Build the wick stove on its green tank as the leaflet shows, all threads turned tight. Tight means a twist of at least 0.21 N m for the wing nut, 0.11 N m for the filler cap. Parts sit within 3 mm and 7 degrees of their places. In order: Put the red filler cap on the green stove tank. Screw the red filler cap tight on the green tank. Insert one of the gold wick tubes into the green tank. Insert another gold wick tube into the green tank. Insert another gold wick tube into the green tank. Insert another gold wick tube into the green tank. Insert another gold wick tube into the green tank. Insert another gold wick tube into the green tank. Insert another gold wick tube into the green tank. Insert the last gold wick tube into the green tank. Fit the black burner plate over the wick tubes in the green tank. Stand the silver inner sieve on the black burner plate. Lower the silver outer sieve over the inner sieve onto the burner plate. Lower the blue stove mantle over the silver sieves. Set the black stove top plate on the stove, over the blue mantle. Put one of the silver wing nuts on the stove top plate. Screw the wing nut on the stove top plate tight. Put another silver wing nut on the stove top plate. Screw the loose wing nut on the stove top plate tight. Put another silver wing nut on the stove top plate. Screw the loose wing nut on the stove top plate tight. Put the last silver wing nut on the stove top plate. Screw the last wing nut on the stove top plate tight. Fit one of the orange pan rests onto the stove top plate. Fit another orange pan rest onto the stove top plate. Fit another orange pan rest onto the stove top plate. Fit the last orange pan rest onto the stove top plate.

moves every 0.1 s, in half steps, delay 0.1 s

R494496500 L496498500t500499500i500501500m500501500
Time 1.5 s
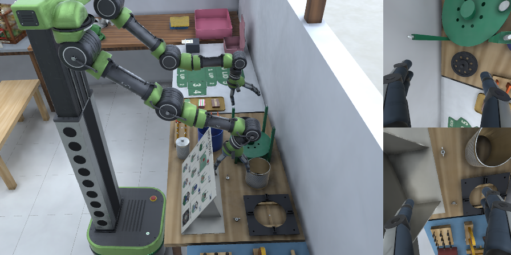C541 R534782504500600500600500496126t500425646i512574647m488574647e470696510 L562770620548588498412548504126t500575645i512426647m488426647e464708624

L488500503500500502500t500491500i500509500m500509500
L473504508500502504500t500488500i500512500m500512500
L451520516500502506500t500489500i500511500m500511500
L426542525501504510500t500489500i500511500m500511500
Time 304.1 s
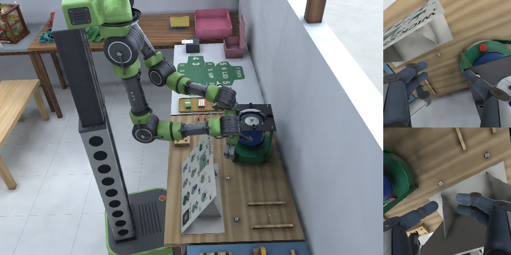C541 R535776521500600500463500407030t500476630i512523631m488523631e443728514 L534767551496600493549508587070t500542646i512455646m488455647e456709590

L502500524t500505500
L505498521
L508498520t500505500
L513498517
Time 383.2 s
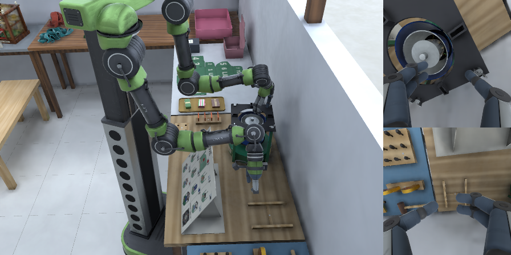C541 R550768465500600500499500600030t500476629i512523631m488523631e465725492 L580767591495600495569507572071t500544645i512456646m488456646e487728596

hold
Lt500502500
hold
Lt500502500
Lt500502500
hold
Lt500503500
L493498506
L488498511
L488500518
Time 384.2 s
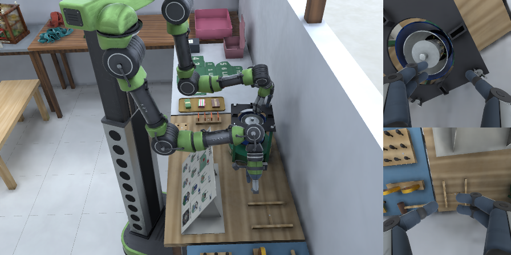C541 R550768465500600500499500600030t500476629i512523631m488523631e465725492 L580767592495600495569507572073t500545645i512456646m488456646e487728596

L489500520
L491500521
L493500522
L499500521
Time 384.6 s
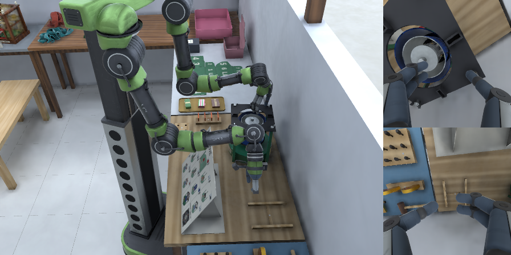C541 R550768465500600500499500600030t500476629i512523631m488523631e465725492 L579767595495600495569507572072t500545645i512456646m488456646e485728597

L504500522
L509500518
L513500517t500503500
L516500512
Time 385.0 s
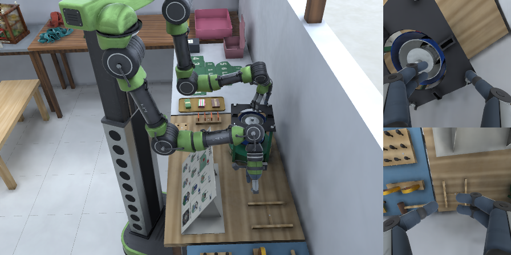C541 R550768465500600500499500600030t500476629i512523631m488523631e465725492 L580767598495600495569507572072t500545645i512456646m488456646e486728597

L517500510t500504500
L517500504
L518498499
L517498495
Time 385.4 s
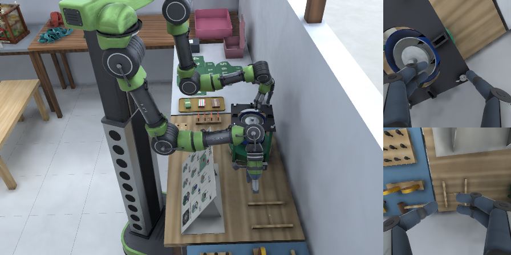C541 R550768466500600500499500600030t500476629i512523631m488523631e465725492 L583768599495600495568507573073t500546645i512456646m488456646e488728597

L516498492
L515498488
L512498484
L506500482
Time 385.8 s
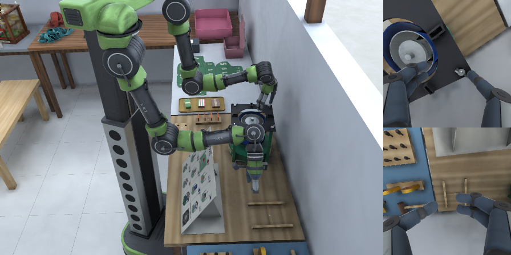C541 R550768466500600500499500600030t500476629i512523631m488523631e465725492 L586768598495600495568507573076t500549645i512456646m488456646e492727596

L503500479t500498501
L498498478t500497501
L494498477t500496501
L490498478t500495500
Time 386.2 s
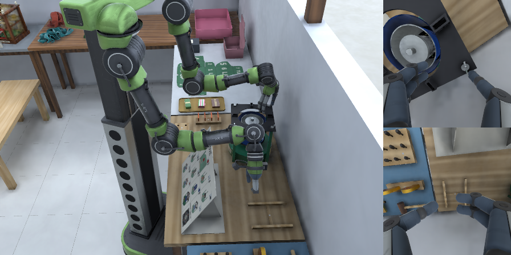C541 R550768466500600500499500600030t500476629i512523631m488523631e465725492 L587768595495600495568507573077t500549646i512456646m488456646e493727596

L489498480t500495500
L485498483t500494500
L482500486
L479500491
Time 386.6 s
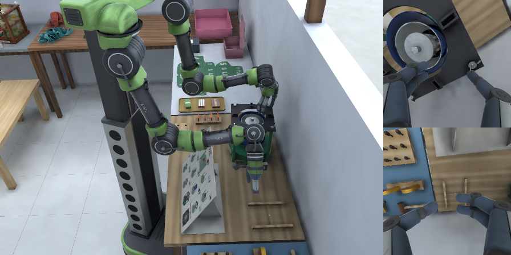C541 R550768466500600500499500600030t500476629i512523631m488523631e465725492 L585768591495600495568507573074t500547646i512456646m488456646e492727595

L476500496t500495499
L477498500
L478498504
L480498509
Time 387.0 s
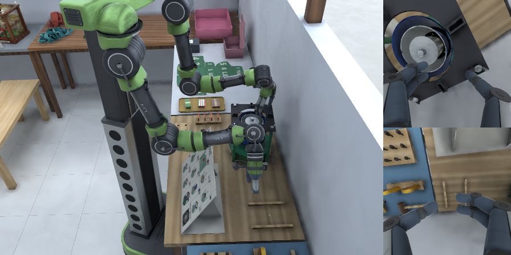C541 R550768465500600500499500600030t500476629i512523631m488523631e465725492 L582768591495600495569507572071t500543645i512456646m488456646e489728596

L482500511
hold
L496498501t500501500
L499490498
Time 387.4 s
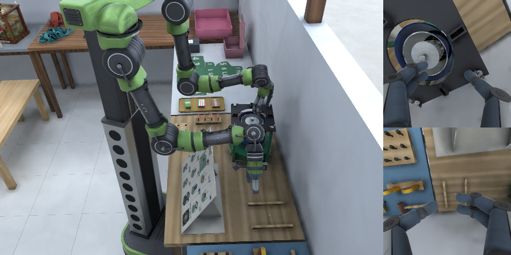C541 R550768465500600500499500600030t500476629i512523631m488523631e465725492 L580768592495600495569507572069t500542645i512456646m488456646e487728596

L499482498t500499497i500504496m500504496
L500474500t500490484i500512484m500512484
L500472500i500512485m500512485
L501478502500494500500t500490489i500510489m500510489
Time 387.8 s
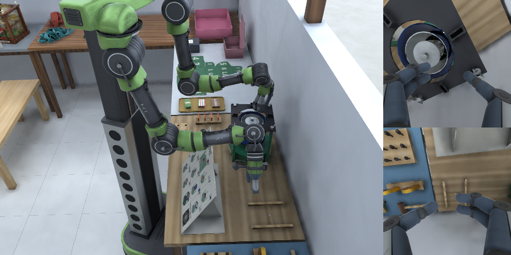C541 R550768466500600500499500600030t500476629i512523631m488523631e465725492 L580764592495600495569507573050t500534634i512467635m488467635e488728596

L503488505500486500500t500494497i500504498m500504498
L507496513502476499500t500497499i500501499m500502499
L513500517503468497500t500497499i500503499m500503499
L515502519503460497500t500495498i500505498m500505498
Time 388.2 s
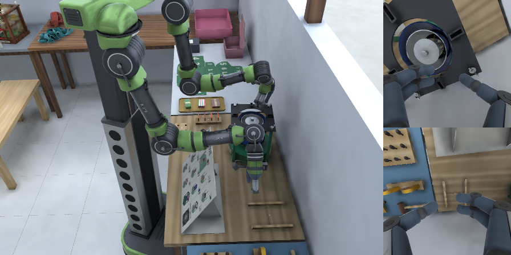C541 R550768465500600500499500600030t500476629i512523631m488523631e465725492 L582763594496600495559506580041t500529630i512471631m488471631e490727596

L516504521503458497500t500488495i500509497m500509497
L516506521504456499500t500499500i500501500m500501500
L516506521504456499500t500494498i500505499m500505499
L518508520504456499500t500504502i500499501m500499501
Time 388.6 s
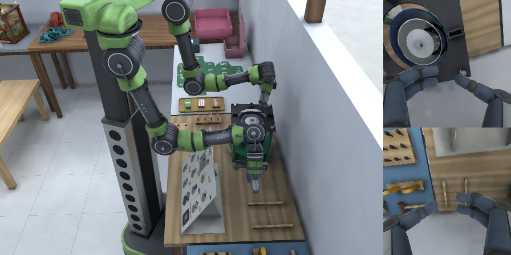C541 R550768465500600500499500600030t500476629i512523631m488523631e465725492 L585764597498600496536504593030t500523628i512476630m488476630e496727595

L518510520504456499500
L518512520504456499500t500503502
L516512521504458499500
L513512519504462499500
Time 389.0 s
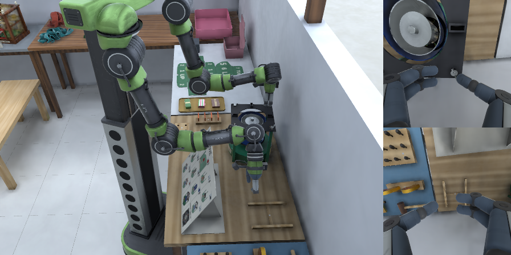C541 R550768465500600500499500600030t500476629i512523631m488523631e465725492 L588767601500600498510502599031t500525629i512476630m488476630e502725595

L511510518502466499500
L509508512502474499500
L506506509502482499500
L503502503502490499500
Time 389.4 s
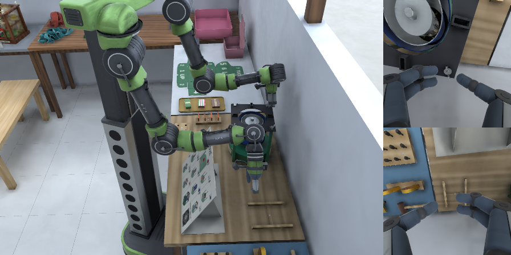C541 R550768466500600500499500600030t500476629i512523631m488523631e465725492 L591768603500600500493500600031t500525629i512476630m488476630e506724595

hold
hold
hold
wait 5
L496510501500502500500
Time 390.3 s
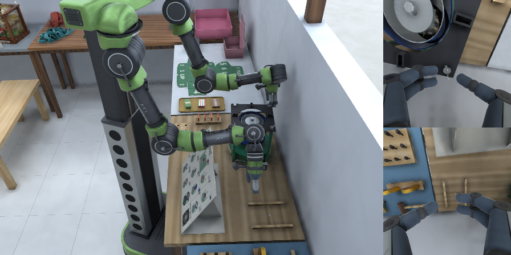C541 R550768465500600500499500600030t500476629i512523631m488523631e465725492 L591769604500600500491500600031t500525629i512476630m488476630e507724595

L496520501500506500500t500496500i500504500m500504500
L494528502t500495500m500505500
L496526499t500495500i500505500
L496518499t500495500i500505500m500505500
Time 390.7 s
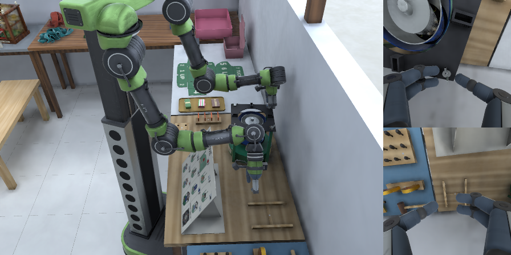C541 R550768465500600500499500600030t500476629i512523631m488523631e465725492 L591773604500600500494500600023t500521629i512480630m488480630e506724595

Lt500495500i500504500m500505500
Lt500495500i500504500
Lt500495500i500505500m500505500
Lt500495500m500505500
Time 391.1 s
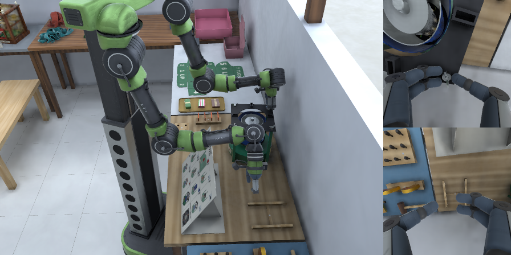C541 R550768465500600500499500600030t500476629i512523631m488523631e465725492 L590774604500600500494500600014t500516629i512484630m488485630e506724595

Lt500500501i500504500
Lt500501500i500505500m500505500
L498500499500504500500i500499500m500505500
L498500499500526500500i500499500m500505500
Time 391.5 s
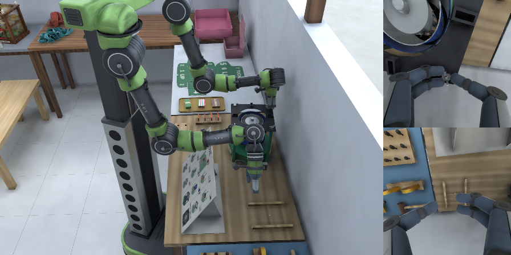C541 R550768465500600500499500600030t500476629i512523631m488523631e465725492 L591774604500600500494500600009t500515630i512488631m488490631e506724595

L498500501500550500500t500495498i500502499m500501499
L498500501500566500500t500489493i500508496m500505496
L496498501500572500500t500484489i500513493m500509493
L496498501500574500500t500484489i500514493m500510493
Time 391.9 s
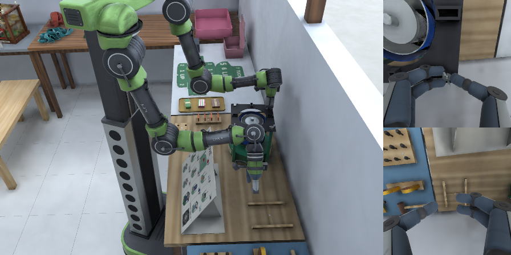C541 R550768466500600500499500600030t500476629i512523631m488523631e465725492 L591774604500600500528500596004t500511627i512488630m488492629e500726595

L496498499500576500500t500487492
L494500500500576500500t500489495
L494500500500574500500i500513493
L494500500500574500500i500513492m500509495
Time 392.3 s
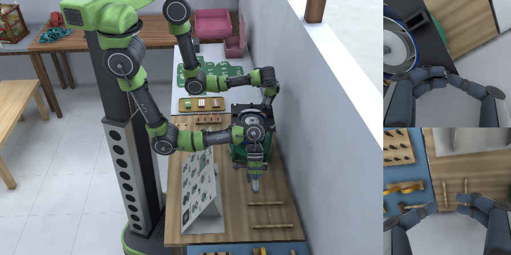C541 R550768465500600500499500600030t500476629i512523631m488523631e465725492 L591774604499600500563500578001t500509626i512489630m488493629e495727596

L494502502499570498500i500514491
L494502502499550498500
hold
L494502502500510500500
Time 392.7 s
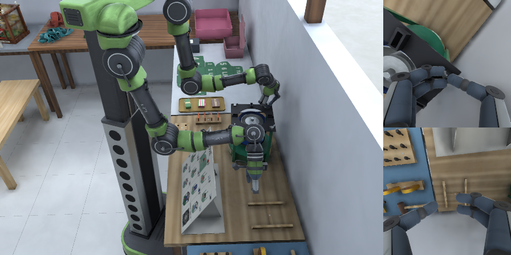C541 R550768465500600500499500600030t500476629i512523631m488523631e465725492 L591773603501600500587499549001t500510627i512489631m488494629e489728597

hold
hold
hold
L496502501499484502500t500494497i500508495m500504498
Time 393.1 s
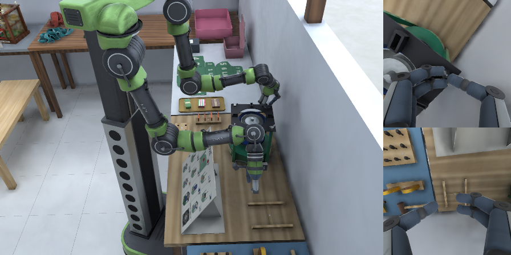C541 R550768465500600500499500600030t500476629i512523631m488523631e465725492 L591773603501600501588499548001t500510627i512489631m488494629e489728597

L497502503499472502500t500500499i500501500m500501500
L497502503501474502500t500502500i500499500m500499500
Lt500503500i500497500m500497500
L497502503500494500500t500504501i500495500m500496500
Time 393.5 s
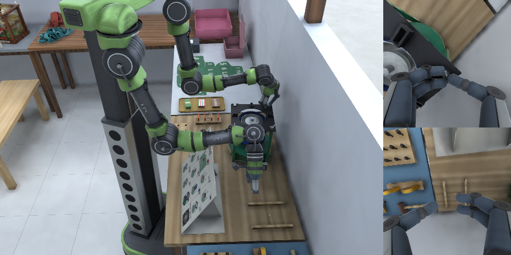C541 R550768465500600500499500600030t500476629i512523631m488523631e465725492 L591773603500600501581499559003t500511626i512488631m488493628e490727597

L496500501t500510502i500492500m500488501
L494488502t500515503i500490500m500484502
L496476501t500511502i500493500m500481502
L498468501t500505501m500491501
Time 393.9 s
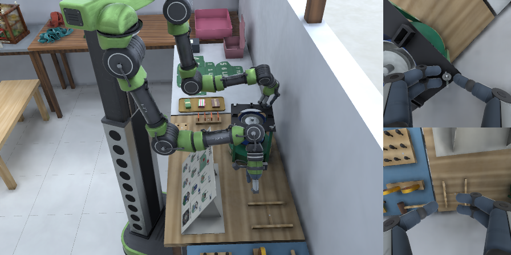C541 R550768466500600500499500600030t500476629i512523631m488523631e465725492 L590773604500600500580500560024t500522629i512480631m488482629e490728597

L498470499m500498501
L498480499
hold
hold
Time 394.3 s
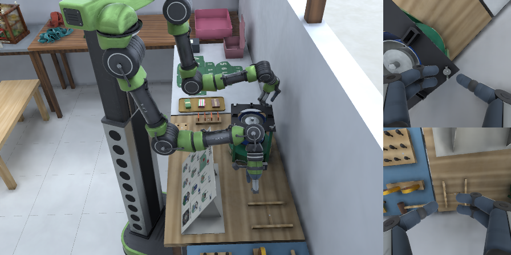C541 R550768465500600500499500600030t500476629i512523631m488523631e465725492 L591768604500600500580500560030t500524629i512477631m488477631e491727597

hold
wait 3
L498506499500506500500t500501501i500499500m500499500
L499514498500510500500t500496501i500505500m500504500
L498524499500510500500m500505500
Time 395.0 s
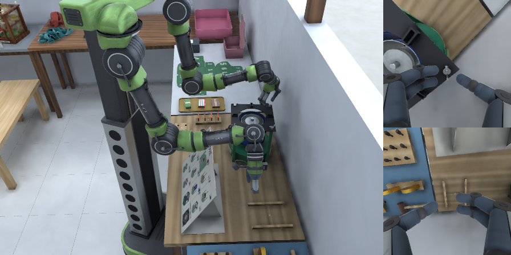C541 R550768465500600500499500600030t500476629i512523631m488523631e465725492 L591769604500600500581500558031t500525629i512477631m488477631e491727597

L498530501t500495500i500506500m500505500
L498524501t500494500i500506500m500505500
Lt500494500i500506500m500505500
L498502501500500500500t500495500i500506500m500505500
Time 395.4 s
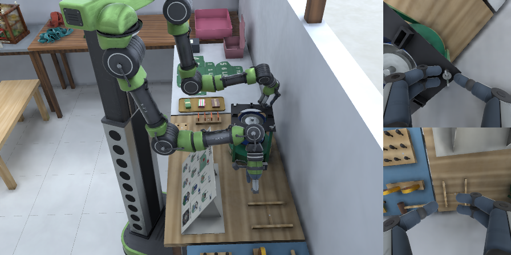C541 R550768466500600500499500600030t500476629i512523631m488523631e465725492 L591774604500600500583500555018t500518630i512484631m488483631e490728597

Lt500494500i500506500m500505500
Lt500495500i500506500m500505500
Lt500500499i500501499m500505500
Lm500505500
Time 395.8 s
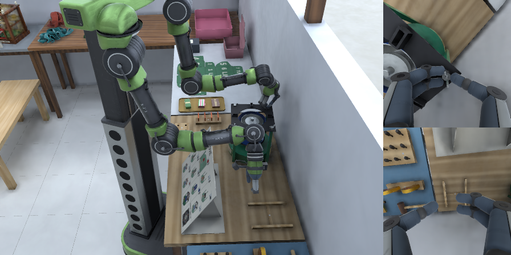C541 R550768465500600500499500600030t500476629i512523631m488523631e465725492 L591774604500600500583500555009t500514630i512488632m488488631e490727597

L498500499500502500500m500505500
L498500499500510500500t500496498i500504498m500502499
L498498501500518500500t500489494i500508496m500505496
L498498501500516500500t500486493i500510495m500507495
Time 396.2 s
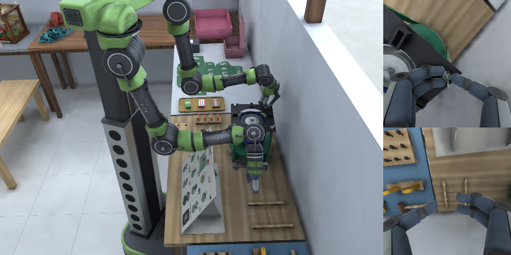C541 R550768465500600500499500600030t500476629i512523631m488523631e465725492 L591774603500600500586500551006t500514629i512489631m488492630e490728597

Lt500488493i500510495
Lt500490494i500513493m500507496
Lt500492496i500514492m500505497
Lt500491496m500506497
Lt500491495i500515491
Lt500490495m500507496
Li500516490
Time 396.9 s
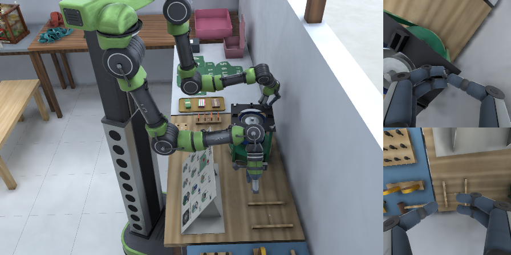C541 R550768465500600500499500600030t500476629i512523631m488523631e465725492 L591773603500600500588500548001t500509627i512488632m488494629e490728597

hold
L496502501500498500500t500492496i500513493m500506497
L496502501500484500500t500497499i500505498m500502499
L496502501500472500500t500501500i500499500m500499500
L496502501500474500500t500502500i500498500m500498500
Lt500504500i500496500m500496500
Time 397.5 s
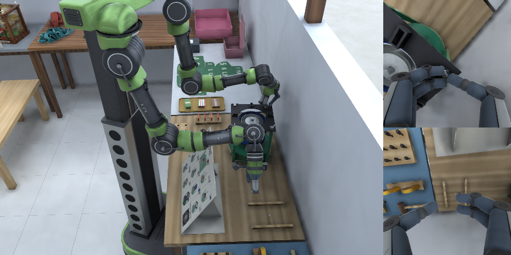C541 R550768465500600500499500600030t500476629i512523631m488523631e465725492 L591773603500600500581499558003t500510627i512488632m488493629e490727597

Lt500505501i500495500m500495500
L496498501t500514502i500489499m500486501
L496488501t500516502i500491499m500485501
L498476501498500501500t500512502i500494499m500489501
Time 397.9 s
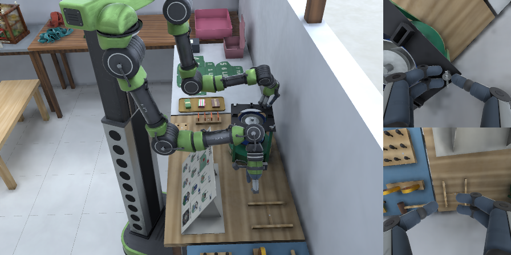C541 R550768466500600500499500600030t500476629i512523631m488523631e465725492 L591773604500600500580500560024t500522628i512479631m488482630e490727597

L498468501t500503501
L498470499t500498501
L498480499
hold
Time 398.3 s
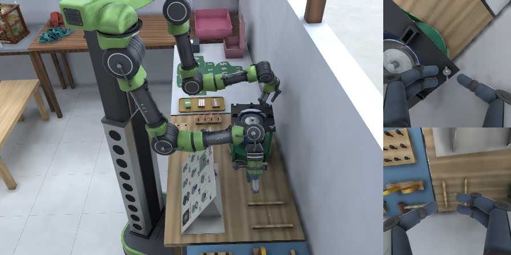C541 R550768465500600500499500600030t500476629i512523631m488523631e465725492 L591769603500600500580500560030t500525629i512477631m488477630e491727597

hold
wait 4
L496504501502506499500t500501500i500499500m500499501
L496510501502512499500t500496500i500504500m500504501
L496524501t500495500i500505500
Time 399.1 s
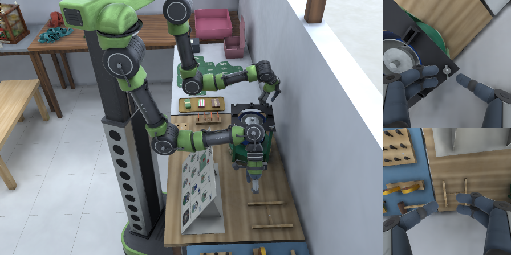C541 R550768465500600500499500600030t500476629i512523631m488523631e465725492 L591769603500600500581500558030t500524630i512477631m488477630e491727597

L498530501t500495500i500505500m500505500
L498526501500502500500t500495500i500505500m500505500
Lt500495500i500505500m500505500
Lt500495500i500505500m500505500
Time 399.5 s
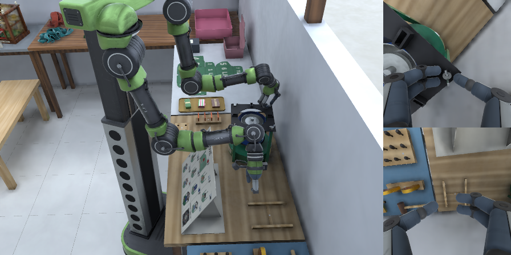C541 R550768465500600500499500600030t500476629i512523631m488523631e465725492 L591773604500600500583500555020t500519630i512482631m488482631e490728597

Lt500495500i500505500m500505500
Lt500495500i500505500m500505500
Lt500500499i500505500m500505500
Lt500501500i500500499m500505500
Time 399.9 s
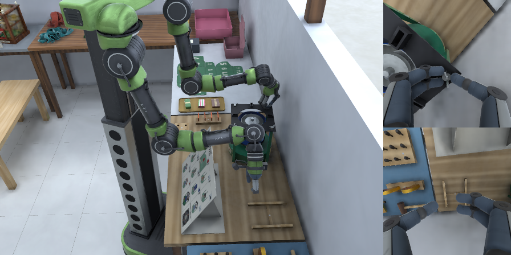C541 R550768466500600500499500600030t500476629i512523631m488523631e465725492 L591774604500600500583500555009t500514630i512487631m488488631e490728597

L496500499500502500500i500500499m500506499
L498498501500510500500t500492496i500505497m500504497
L498498501500518500500t500486491i500510495m500507494
L498498501500516500500t500487493i500508496m500506495
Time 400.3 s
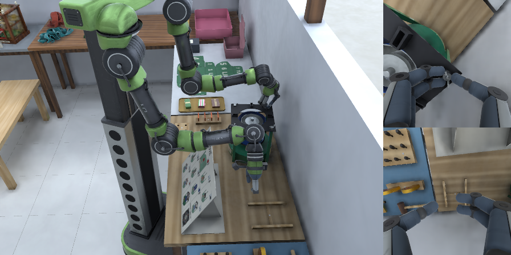C541 R550768465500600500499500600030t500476629i512523631m488523631e465725492 L591774603500600500585500552007t500514629i512489630m488491631e490728597

Li500509495m500506496
Lt500492496i500510495
L496502501t500491495i500511494m500505498
Li500512494
